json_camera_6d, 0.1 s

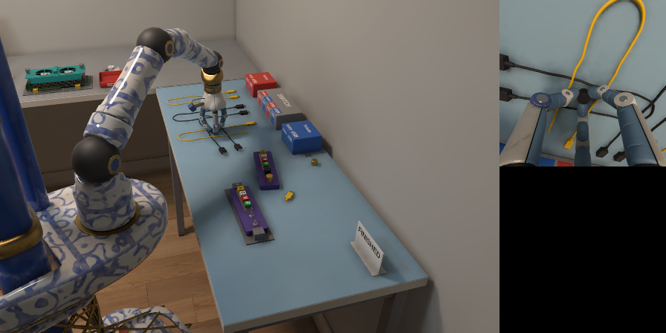R -126 -134 1620, -1 83 56, -19 -55 81, 16, tips 0 -15 146, 15 9 146, -13 7 146. Base. Camera 806, 1 -83 -55
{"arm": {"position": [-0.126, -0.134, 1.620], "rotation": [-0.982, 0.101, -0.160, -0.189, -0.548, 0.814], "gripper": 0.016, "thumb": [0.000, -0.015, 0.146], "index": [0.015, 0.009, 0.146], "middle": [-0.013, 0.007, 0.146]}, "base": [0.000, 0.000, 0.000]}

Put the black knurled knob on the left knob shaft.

{"arm": {"position": [-0.126, -0.140, 1.615], "rotation": [-0.982, 0.101, -0.160, -0.189, -0.549, 0.814], "gripper": 0.001, "thumb": [0.000, -0.011, 0.144], "index": [0.010, 0.006, 0.144], "middle": [-0.008, 0.005, 0.144]}, "base": [0.000, 0.000, 0.000]}
